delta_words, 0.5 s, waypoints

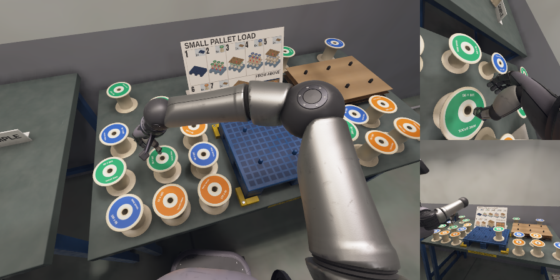R -182 500 317, 10 99 -4, -87 11 48, 51, tips 12 7 104, 17 71 105, 4 71 105, -10 72 103. Base. Camera 635, 0 82 57, 100 0 0

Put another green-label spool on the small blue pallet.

R down 49 away 1 tipleft 1 open 1t500500500i500500500m500500500r500500500 B500500500
